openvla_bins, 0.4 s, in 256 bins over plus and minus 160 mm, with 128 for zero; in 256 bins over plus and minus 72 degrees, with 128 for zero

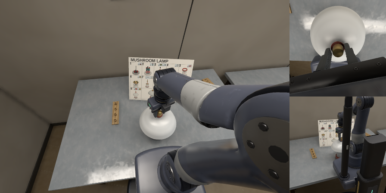R 70 78 594, 0 60 80, 89 -36 27, 35. Base. Head -7 53. Camera 750, 0 -60 -80

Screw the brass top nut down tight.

128 128 128 128 102 94 81 128 128 128 128 128
